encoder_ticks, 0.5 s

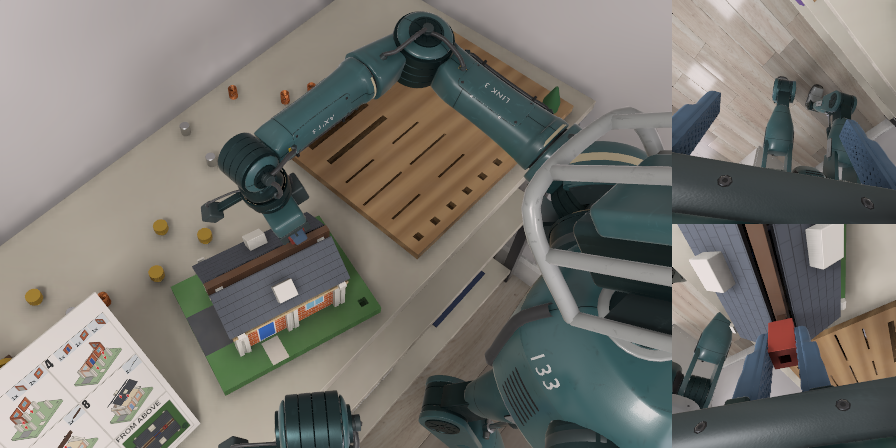R joints 105 33 -101 88 -73 102 14, 462 -181 202, -20 -17 -97, 64 -76 0, 21. L joints 102 52 -78 123 -72 104 -106, 349 187 261, 0 0 -100, 0 -100 0, 110. Torso joints 369. Base. Camera 295 368 1114, 10 -53 -84, -98 -18 0
3246,2418,895,3054,1215,3209,2213,21,3209,2638,1163,3446,1234,3229,842,110,369,0,0,2048

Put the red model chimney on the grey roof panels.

3239,2420,893,3058,1209,3201,2213,0,3209,2638,1163,3446,1234,3229,842,110,369,0,0,2048
